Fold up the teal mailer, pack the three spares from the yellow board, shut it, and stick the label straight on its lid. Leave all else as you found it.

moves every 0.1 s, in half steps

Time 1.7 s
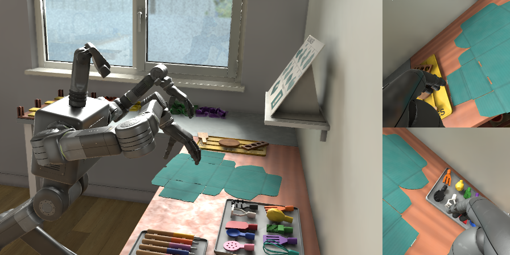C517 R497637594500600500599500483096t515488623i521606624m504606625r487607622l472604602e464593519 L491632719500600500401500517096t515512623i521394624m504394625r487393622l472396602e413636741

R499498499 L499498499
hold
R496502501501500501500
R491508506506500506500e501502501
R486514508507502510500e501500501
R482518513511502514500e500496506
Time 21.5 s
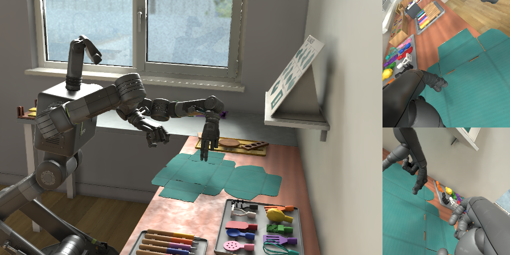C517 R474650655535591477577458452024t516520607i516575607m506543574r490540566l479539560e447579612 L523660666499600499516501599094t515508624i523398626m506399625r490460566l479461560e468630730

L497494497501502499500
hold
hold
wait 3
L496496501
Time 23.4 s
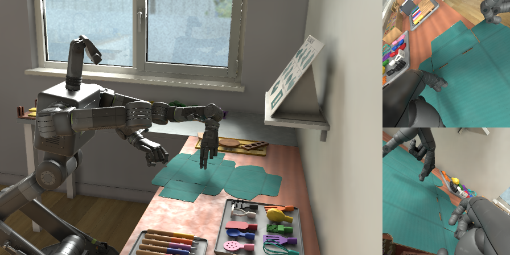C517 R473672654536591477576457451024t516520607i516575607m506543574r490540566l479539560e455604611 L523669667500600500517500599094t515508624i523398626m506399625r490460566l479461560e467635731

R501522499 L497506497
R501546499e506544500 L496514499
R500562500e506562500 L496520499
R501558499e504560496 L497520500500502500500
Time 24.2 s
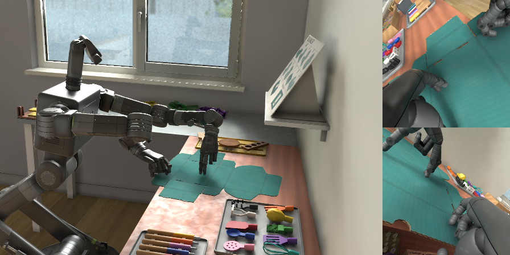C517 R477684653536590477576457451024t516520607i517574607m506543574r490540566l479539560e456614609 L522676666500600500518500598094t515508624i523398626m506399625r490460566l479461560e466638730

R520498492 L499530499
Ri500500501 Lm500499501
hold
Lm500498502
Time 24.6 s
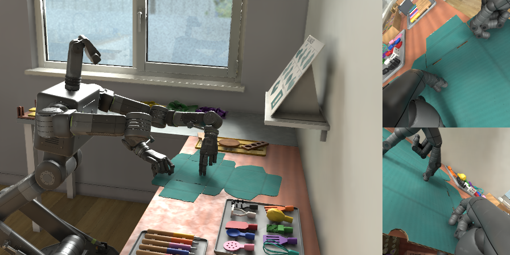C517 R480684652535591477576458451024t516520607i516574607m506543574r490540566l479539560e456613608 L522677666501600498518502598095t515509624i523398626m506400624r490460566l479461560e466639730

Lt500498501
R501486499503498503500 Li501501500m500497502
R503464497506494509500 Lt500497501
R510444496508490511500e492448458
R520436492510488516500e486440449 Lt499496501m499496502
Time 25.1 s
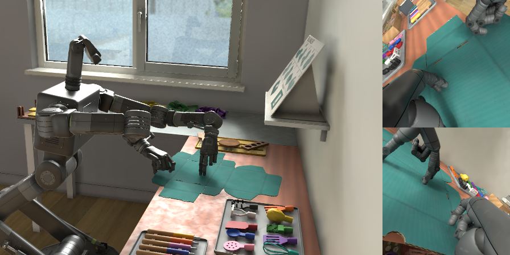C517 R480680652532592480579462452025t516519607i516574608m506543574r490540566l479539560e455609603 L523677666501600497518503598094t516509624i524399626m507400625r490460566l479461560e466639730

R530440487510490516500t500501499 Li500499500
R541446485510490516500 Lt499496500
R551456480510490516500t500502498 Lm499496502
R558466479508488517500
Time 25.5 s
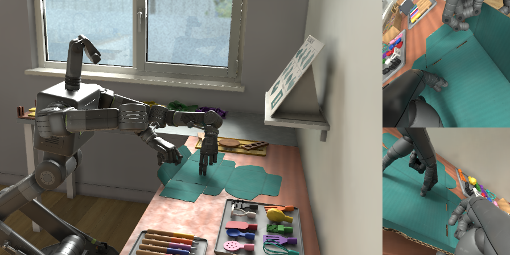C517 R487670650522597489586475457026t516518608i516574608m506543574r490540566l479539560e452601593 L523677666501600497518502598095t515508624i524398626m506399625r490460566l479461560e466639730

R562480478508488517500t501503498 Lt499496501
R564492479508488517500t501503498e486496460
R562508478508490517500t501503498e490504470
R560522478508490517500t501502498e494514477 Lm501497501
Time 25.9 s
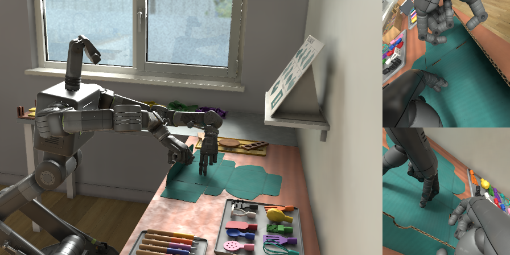C517 R497668647513599494591486462025t517519607i516574608m506543574r490540566l479539560e449600585 L523677666501600497517503598095t515508624i524398626m505398626r490460566l479461560e466639730

R552536482508490517500t501502498e499526484
R544544485507490516500e501532490
R533548487506492514500e501530493 Lm502497500
R523548489504496513500e503530497
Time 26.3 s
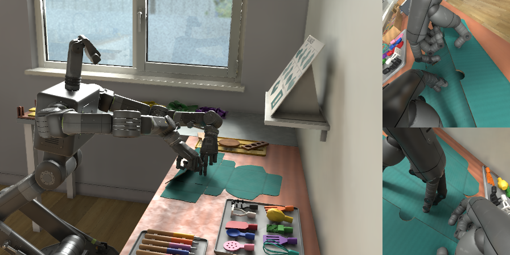C517 R505674645501600500595499469024t517520605i516574608m506543574r490540566l479539560e449604583 L523677666501600497517503598094t515507624i524398626m505398626r490460566l479461560e466639730

R520550486503500509500e504526501
R517544489500500506500 Lt501497501m503499501
R516544487t501500500 Lt503497501m503501501
R514546486 Lm504501501
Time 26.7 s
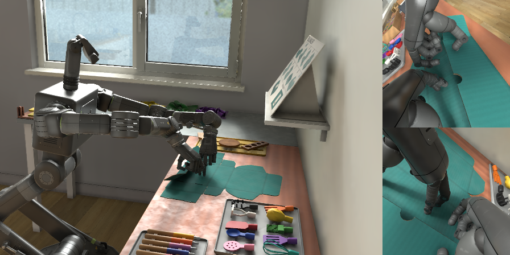C517 R506675645496600502596504471024t517519605i516574608m506543574r490540566l479539560e449605583 L522677666501600498517502599096t512508624i524398626m505396625r490460566l479461560e466639730

R509506497501500501500t503500501i500501500 L509506497501500501500t504497501m504502501
hold
Lt504496501m503503501
Rt502500500 Lm501502501
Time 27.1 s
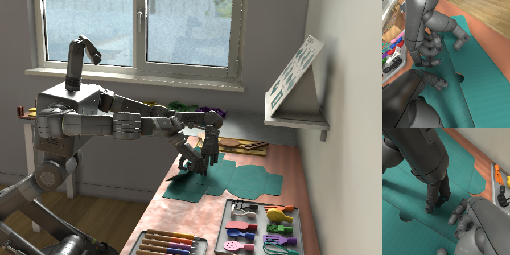C517 R507674644495600504596506471025t517519606i516575608m506543574r490540566l479539560e449605582 L524677666501600497517502599096t516508624i524398626m508397625r490460566l479461560e466639730

Lm500502501
hold
R499506501 Lm499503500
R490486504494500494500 L499512501501498501500t501497501
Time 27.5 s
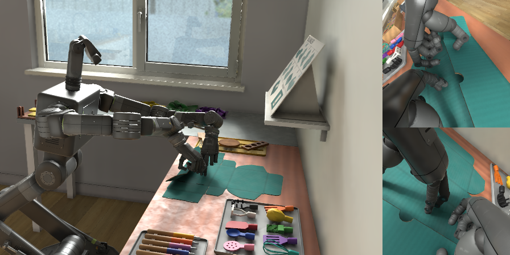C517 R507674644495600503596505471025t517519606i516575608m506543574r490540566l479539560e449605582 L523677666501600497517502599094t516507624i524398626m508397626r490460566l479461560e466639730

R479460510493498490500 L500516503504496501500m499503500
R466438514493496490500e492456500 L501518504506496503500
R459432513t500500501e489454497 L501518504506496503500m498503501
R459446501e486462489 L501482504t500497501m498504502
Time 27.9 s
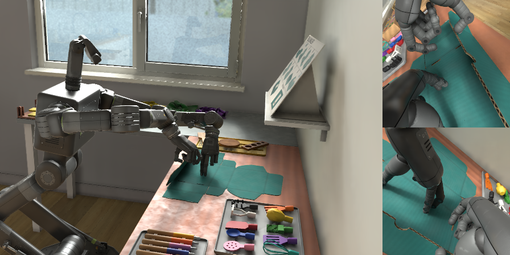C517 R502664646501600500596499473026t519519606i516575608m506543574r490540566l479539560e447598582 L524677666500600498516501599095t516507624i524398625m508397624r490460566l479461560e466638729

R463468486 L500438506504496501500m497505502
R466480477t498500500 L497400511503490500500t500499500m498503501
R463478474 L490390521501484499500t500502499m500499499
R462476476 L484416541500472500500t499503499
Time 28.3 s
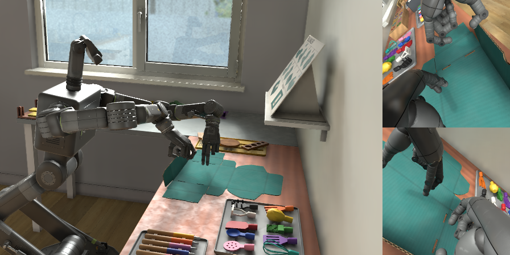C517 R496659643501600500596499473025t517519607i516575608m506543574r490540566l479539560e444594577 L524662668500600500510500600090t516505625i524398626m506401626r490460566l479461560e467633733

R465480479 L481450552500466500500m501498499
R477488486 L487478541501474501500
hold
L499498501
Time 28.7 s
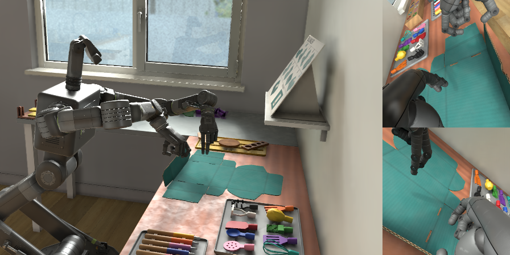C517 R491656640501600500596499473025t517519607i516575608m506543574r490540566l479539560e441592573 L521656675500600501493499600094t515508624i524398626m506399625r490460566l479461560e466633743

L499500499500500500500
hold
R497498500
R497498500499500499500
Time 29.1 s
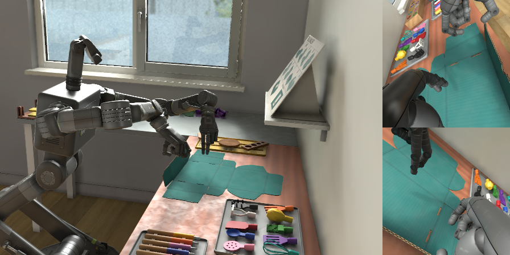C517 R491656640501600500596499473025t517519607i516575608m506543574r490540566l479539560e441592573 L521656675500600501493499600094t515508624i524398626m507399625r490460566l479461560e465633743

hold
Rt500499503i500503504m500500503
Rt501492512i501511514m499503520
Rt502481517i503522517m499524542
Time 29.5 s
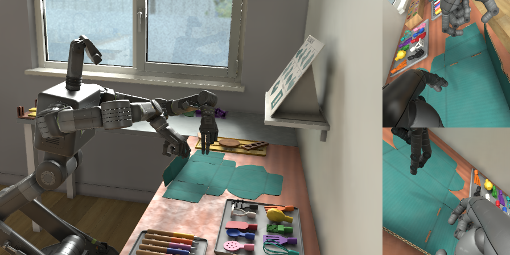C517 R491656640501600499596499473029t517517611i516579614m506543580r490540566l479539560e441592573 L521656675500600501493499600094t515508624i524398626m507399625r490460566l479461560e465633743

Rt499473513i506524511m500547545
Rt500478505i506517502m501559530
Rt497487500i505508500m501537511
Rt498495499i502504500m501522501
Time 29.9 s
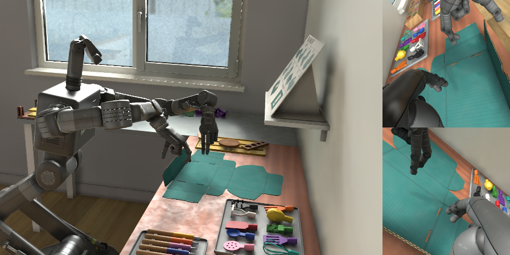C517 R491656640501600499596499473096t517490624i523604624m506599626r490540566l479539560e441592573 L521656675500600501493499600094t515508624i524398626m507399625r490460566l479461560e465633743

hold
hold
R493498490500494500500t500508501i500490501m500492500 L487498527500478500500t500494500i499505500m500506500e486508542
R486498480500488500500t500511501i500487501m500488500 L474500551500456500500t500488500i499511500m500512500e470518580
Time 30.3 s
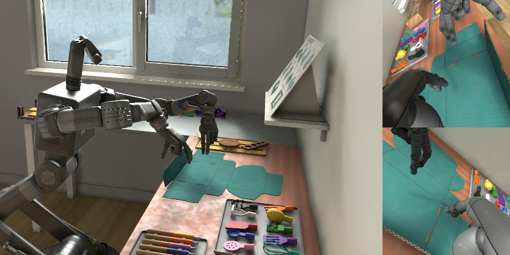C517 R491656639501600499596499474096t515490624i523603625m506605625r490540566l479539560e441592572 L521656676500600501489499599092t515506624i524399626m507400625r490460566l479461560e465634745

R480498474500486500500t500513501i500488500m500488500 L464500569500444500500t500488500i500511500m500512500e458522600
R479498476500486500500t500512500i500490500m500489500 L461498566499444499500t500489499i500510499m500512500e456518589
R480498474501484501500t500512500i500489500m500488500 L466498565500444500500t500488500i500510500m500512500e454512582
R482498473501484501500t500512500i500488500m500488500 L467498563499444501500t500487500i500511500m500512500e453506575
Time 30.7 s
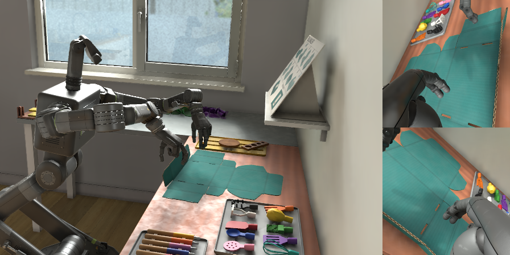C517 R487656634501600499599499484067t515506624i523587626m506589625r490540566l479539560e436593565 L514656690500600500453500588062t515491624i523414625m506416625r490460566l479461560e456637764

R480498472501484501500t500513500i500489500m500488500 L466500565499442501500t500487500i500512500m500512500
R482498473500484500500t500511500i500488500m500488500 L464500566500442500500t500490500i500512500m500512500
R480498474500484500500t500510500i500488500m500488500 L464500566500442500500t500491500i500512500m500505500
R482498476500486500500t500509500i500494500m500493500 L467498561500446500500t500498500i500505500m500505500
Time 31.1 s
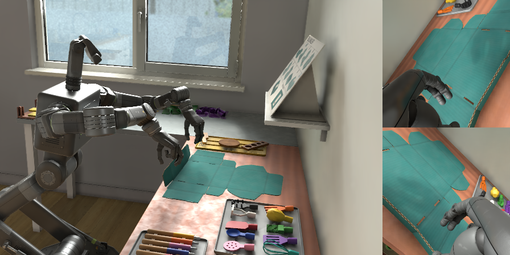C517 R484656629500600500600500495038t515519625i523572626m506573625r490540566l479539560e430594557 L508656703500600500423500563034t515478624i524428626m506430625r490460566l479461560e446637777

R486498483t500502500i500495500m500495500 L479498538500466500500t500498500i500504500m500503500
R494498491500496500500t500503500m500497500 L490498516501486501500t500501500m500501500
Rt500503499i500497499m500497499 Lt501490498i500507499m500504499r500500499l500500499
Rt501515497i499492498m500493498r500500498l500500498 Lt500498500i500501500m500501500r500500501l501500500
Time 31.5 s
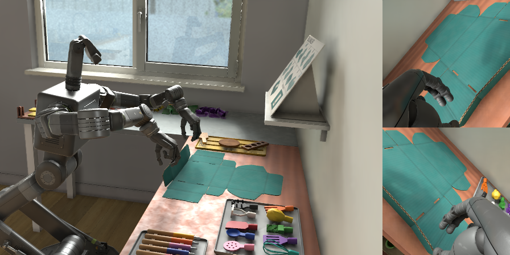C517 R482656627500600500600500499028t515524624i523567625m506568625r490540566l479539560e427595555 L505656708500600500414500551028t515475624i524433625m506432625r490460565l479461559e443637781

Rt500502500i500499500m500499500r499500500l501500500 L499498499500500500500t500494499i500503499m500503499r500500501l500500499
Rt501509498i500496499m500496499r500500499l500500499 Lt499502501i500498501m500499501r500500501l500500501
Rt499494501i501504501m500503501r500500501l500500501 Li500498500
R497498500 Lt500502501
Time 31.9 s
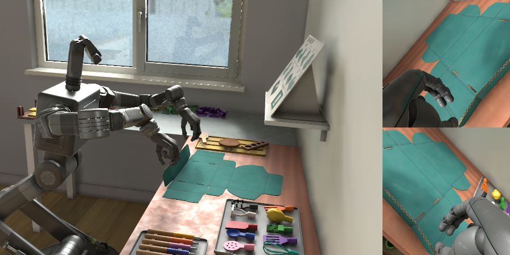C517 R482656627500600500600500499016t516532623i523563624m506564624r490540565l478539559e427595555 L505656708500600500414500551024t515473624i524434626m506433625r490460566l479461560e443637781

Li500499500
R496498501
hold
hold
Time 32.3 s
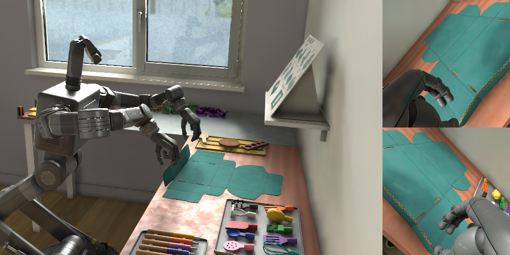C517 R482656627500600499600500499025t515526624i524567625m506567625r490540566l478539560e427595555 L505656708500600500414500551026t515473625i524432626m506433626r490460566l478461560e443637781

hold
R499512499 L497512500
R499526499e504506501 L497526500
R499538499 L497536500
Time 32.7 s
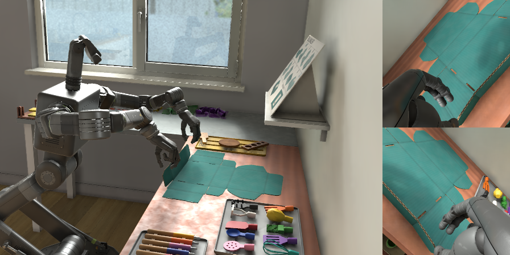C517 R482659627500600499600500499026t515526624i524567625m506567625r490540566l478539560e428596555 L505660708500600500414500551026t515473625i524433626m506433626r490460566l478461560e442638781

R499536499 L499534499
R499538499501500501500 L499536499
R499534499 L499534499
R499522499 L497522500500502500500
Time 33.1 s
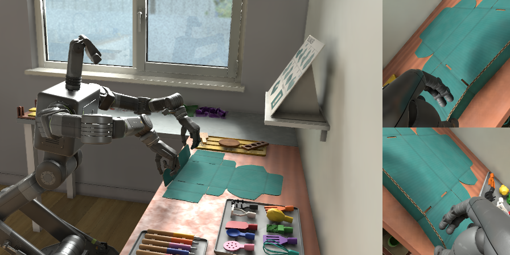C517 R482667627499600500600501499026t515526624i524567625m506567625r490540566l478539560e429599555 L505667707500600500414500551026t515474625i524433626m506433626r490460566l478461560e440640781

hold
hold
hold
R503496497501494499500t500502500i500497500m500497500 L503496497500506500500t500496500i500503500m500504500
R509496497501488499500t500504500i500495500m500495500 L509494494500512500500t500494500i500506500m500506500
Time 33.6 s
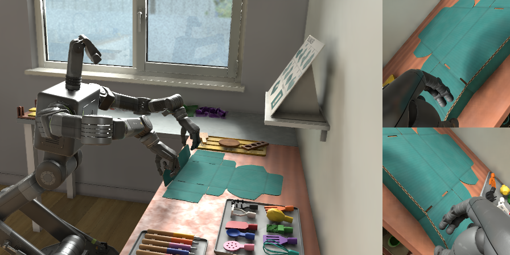C517 R483667627500600500600500500025t515527624i524566625m506567625r490540566l478539560e429600555 L505667708500600500415500552025t515473625i524433626m506433626r490460566l478461560e440641782

R511496497500484497500i500495500 L511492494500516500500t500494500
R511496497499482499500t500504500i500495500m500495500 L511494494501516499500t500494500i500506500m500506500
R511494497500482500500t500503500i500495500m500495500 L510494493501516499500t500494500i500506500m500506500
R509494497500484500500t500503500i500495500m500495500 L509494494499516499500t500494500i500506500m500506500
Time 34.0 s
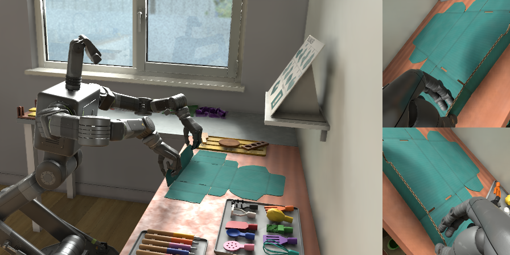C517 R485667626500600500599500511014t515531624i524560625m506560625r490540566l478539560e427601553 L508667707500600501421500561010t515466625i524440626m506441626r490460566l478461560e442640780

R506494497501490499500t500504500i500495500m500495500 L504494496t500494500i500506500m500506500
Rt500504500i500495500m500495500 L501496499500504500500t500499499i500502499m500506499
Rt500499500i500494500m500495500 Lt500494498i499504499m500502499
Ri500499500m500495500 Lt501488495i498507497m499503497r500500498l500500498
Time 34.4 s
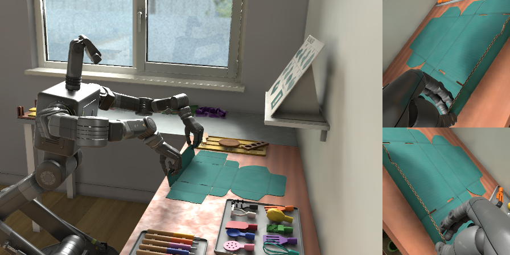C517 R486666626501600501599499516008t515533625i524556626m506555625r490540566l478539560e426601552 L509666706500600500424500565005t515465625i524442626m506447625r490460566l478461560e443640779

Rt500505499i499497499m500499499 Lt502481494i498510497m499505497r500500497l501500497
R500498497500494500500t501514497i498496498m500497498r500500498l501500498 L499498496500504500500t502482494i498511496m499505497
R509496486500472500500t502520494i498492497m499496497r500500497 L494496477500522500500r500500497l501499497
R517496477499448501500i498491496m499495497l501501497e473498479 L492494458500542500500r500500497
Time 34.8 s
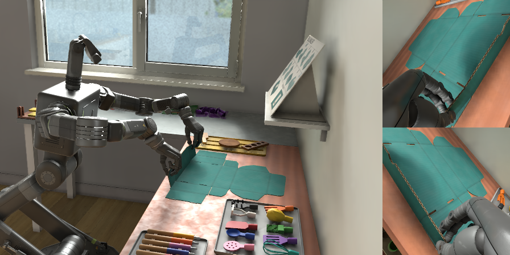C517 R486666626501600501598499519003t515535624i524555626m506551624r490540565l479539559e425601551 L509666706500600500425500566000t515461624i524443626m505449624r490460564l479461557e443640779

R523496475500434500500i498488496m499495498r500500497e473498479 L490494445500558500500l501500498
R526496480500432500500m500496498r500500497l501501497e487500490 L493496442500564500500r500500497l500500498e537500458
R526496489501432499500t502515495m500497499 L495498443499566501500
R523498497501432499500i498490496r500500497l500500498 L493498442499566501500i499507497r500499497l500500498
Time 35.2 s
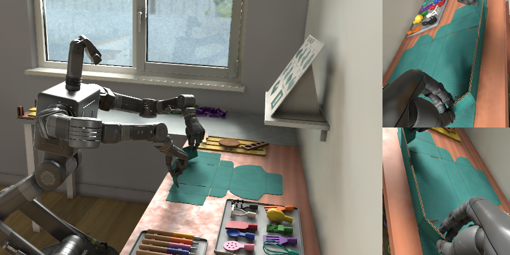C517 R492665621500600500579500562000t515537624i524553626m506549623r490540561l479540555e422601549 L508665695501600500459500591000t514461624i523447625m505448623r490460560l479460554e450640771

R518500502500430500500i498491496l500500498 L489502443500566503500
R514500506499430499500 L483500443500564500500t504484494i499505498m500506497r500499498l500499498
R510498507499430499500r500501498l500501498 L479498445500560500500
R506498511500430500500 L478498446500554500500
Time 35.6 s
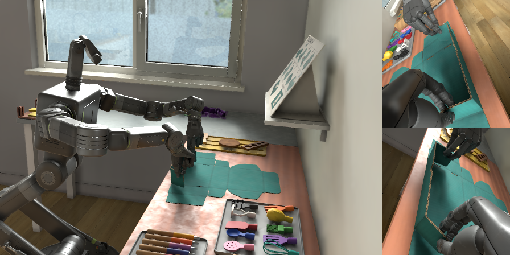C517 R496665622501600500543500591000t515538624i524553626m506549623r490540559l479540553e427608551 L506665685500600500501500600000t513461624i523449624m506446624r490459558l478459552e457641760

R500498514500432500500e542524537 L476498448499546501500i499502499m500509496r500499499l500499499
R496498521503432500500m500495497r500501498l500501499e544520541 L473498450497542500500
R490500530507432499500e544520544 L471498453491542503500
R484502538514434500500 L469500455487546504500m499510495r499499499
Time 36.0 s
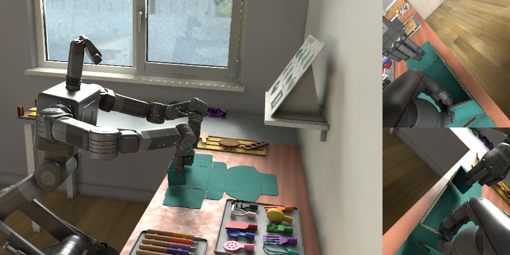C517 R495665626500600502498498600000t514538623i524550624m506552624r490541557l478542552e435613559 L501665675499600498531502595000t514461624i522448624m507446625r490458557l478458551e461641750

R479504541523438503500i498496498m499492496r499502499l500500499 L469502460479548510500
R477504537525446506500 L470502467476546513500
R486502525518466504500t505515495i500499500m499489494 L479502479483530511500t505483493i501500500m498512493r500499499
R493500516508484503500i501501501m499488493 L487498487491514506500t506484494i500503499m498511493
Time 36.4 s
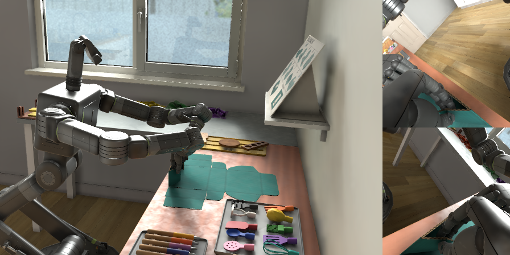C517 R492666632494599516463483591000t512536624i522547623m506554625r490543556l478542551e440619566 L496666669491599487557516581000t512463624i522451623m507445626r490458556l478458551e463643742

R496500510t506515495i500498499m499489494 L493498493496504501500
R497500508503500500500 L493498493t507481494i500501500m500511494
R497502508 L493500493496500501500
R500502506500504500500t507517494 L496500496499496501500
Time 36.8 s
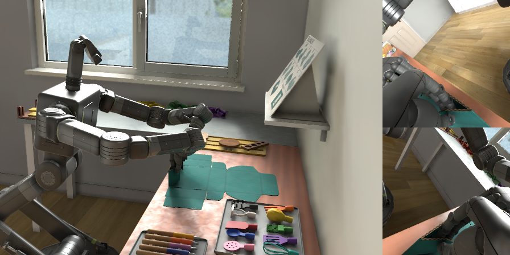C517 R491666633493598517461481590000t512535624i522546622m505553625r490543556l478542551e441620566 L495666668489598486559518579000t513464625i522453623m507445625r490457556l478458551e463643741

R507500493489522497500 L508498506509480494500
R516496479479540493500i500501501m500489494e480468472 L521496519520462489500t507480493i500498500m498512493
R519494465475552491500e472462463 L525494531523448486500
R516496456477554494500t508516495i499499499m501489493e468466462 L525494540518444490500t507483494i499502499
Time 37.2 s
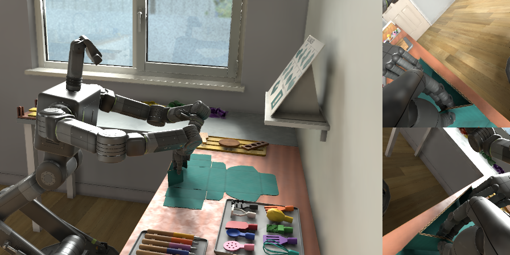C517 R494665629498600507480493598000t513536623i523548624m504552625r490543556l478542551e438615562 L499665672497600495542506590000t514462624i523450623m507446625r490457556l478458551e462642746

R510496451486554497500i499496498m501490494e462476459 L521496547513444493500
R505498451493550499500 L517496548507452499500
R500498466497532500500t504514496i499494498m498492496 L510496533503470500500i499506497m499508495
Ri498492497 L503498514500486500500
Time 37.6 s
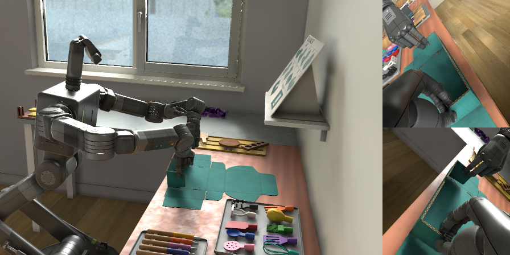C517 R495665620500600500509500600000t516537624i523550624m507549623r490543556l478542551e431611555 L502665680500600500514500599000t517461624i523448624m506449623r490457556l478458551e459641756

Rt502514495m499495497 L499498501t502485494i499508497m499505497
hold
hold
R499498499501502499500t501509497i498494497m500497498 L499496501t501490497i499505498m500503499
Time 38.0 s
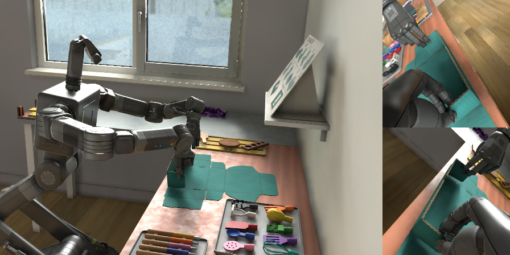C517 R495665620500600500512500599000t517537624i523550625m505549623r490543556l478542551e431611554 L503665680500600500511500599000t518462624i523448624m505450623r490457556l478458551e458641756

R499496499501504499500t500502500i500499500m500499500 L499496501501496499500t500497499i499501499m500501499
R497496497500504500500t500499500i500501500m500501500 L499496504t500501500i500499500m500499500
R497492497499504499500t500499500i500502500 L499492504500494500500t500501500i500498500m500498500
R497476497499506499500t500498500i500502500m500502500 L499476504t500502500i500498500m500498500
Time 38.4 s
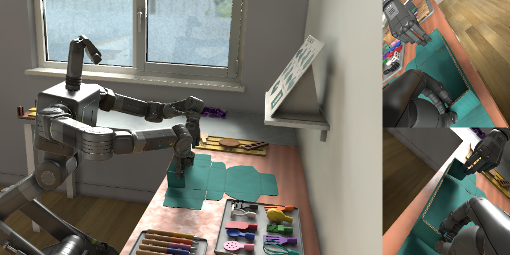C517 R495665619500600501514499599001t516535624i523552625m505550623r490543556l478542551e430611554 L503665680500600501509499600001t517463625i523446624m505449623r490457556l478458551e458641757

R497456500500506500500t500498500i500502500m499503500 L499456501500494500500t500502500i500497500m500497500e507476504
R499444501500506500500t500494500i500509500m500510501r500499502l500499501 L497444500t499506500i500493500m500492501r500501502l500501501
R496446501500504500500t499493500i500511501m500512502r501496504l501497503 L497446500500494500500t499507500i500491501m501490502r500503503l500500503
R497464500t499495500i500510501m501511502r500499505l501498505 L497464500t498506500m501491502r500502506l500501503
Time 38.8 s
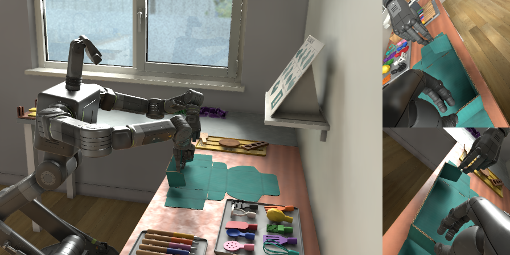C517 R495656619501600500518500598014t516530624i523559625m505558624r490542557l478540552e429607553 L503656681500600500505500600013t517468625i523439625m505441624r490458557l478459552e460636757

Rt499499500r500499503 Li500496501m501494502r500501504l501502506
Rr500501505 L499496501r500500503
R499498501m501502500l500501503 Li500499500m500498500r500500502l500500503
Lr500500502l500500502
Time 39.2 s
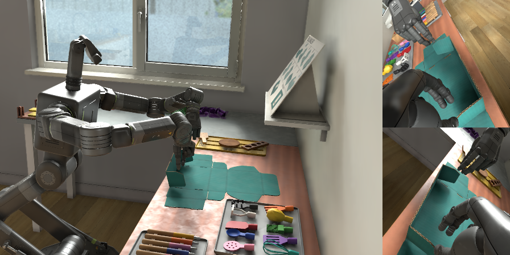C517 R495654619501600500518500598021t515528624i523565626m506565625r490541563l478540556e429607553 L503654681500600500504500600021t515472625i523436626m506435626r490459562l478461558e460635757

Rr500500502l500500502 Lr500500502
Ri500501499l500500501 Lr500500502
Rl500500501 Lt500504501i500494502m500503498
Rr500499501l501500501 Lt499516502i498480503m499515486r500501501
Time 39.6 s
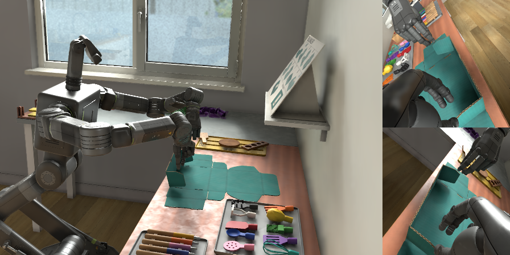C517 R495654619501600500518500598022t515528624i523565625m506566625r490541565l478540558e429607553 L503654681500600500504500600024t515474625i523432627m506436624r490460564l478461559e460635757

Lt500530501i496469501m499523467r500501501
Lt500535498i496467497m500518456r500500501l501500501
Rl500499501 Lt500526496i494478495m501508468r500500501
Li495489496
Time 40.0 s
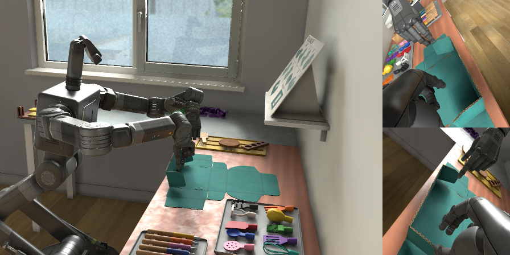C517 R495654619501600500518500598022t515528624i523565625m506566625r490540566l479539559e429607553 L503654681500600500504500600066t515509624i518397625m506458579r490460566l479461560e460635757

Lm501500495
Lm500499496
Lm500499496
Rt500498500i500503501m500499500 Li500496499
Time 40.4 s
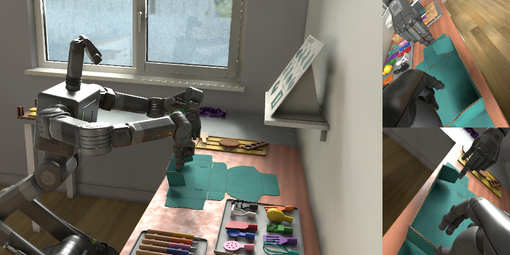C517 R495654619501600500518500598022t515528624i523565625m506566625r490540566l478539560e429607553 L503654681500600500504500600069t515512623i515398625m506457575r490460566l479461560e460635757

Rt499489502i499513503m499491494
Rt500475502i497527502m499481476
Rt500466499i495532499m499480460
Rt501469497i495527496m501488459
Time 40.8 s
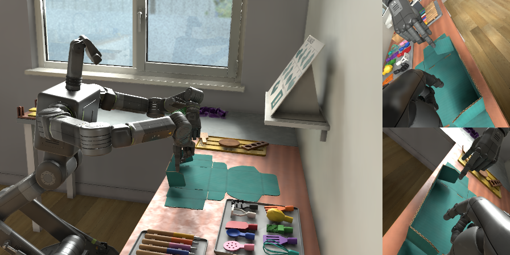C517 R495654619501600500518500598054t515501626i520595627m506545594r490540566l478539560e429607553 L503654681500600500504500600071t515512623i515394624m506457574r490460566l479461560e460635757

Ri494515496m501498475
Rm500500489
Ri498502499m500500495
Rm500499497
